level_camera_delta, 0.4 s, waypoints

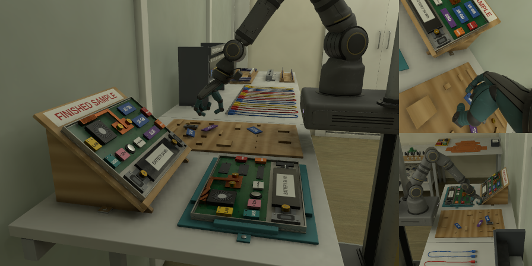R 34 268 1048, 15 99 1, -99 15 -4, 17, tips 14 19 90, 14 60 92, 5 37 62. Base. Camera 1124, 0 30 95, 100 1 0

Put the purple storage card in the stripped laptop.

R501522622505573517501t500500500m500499500 B500500500
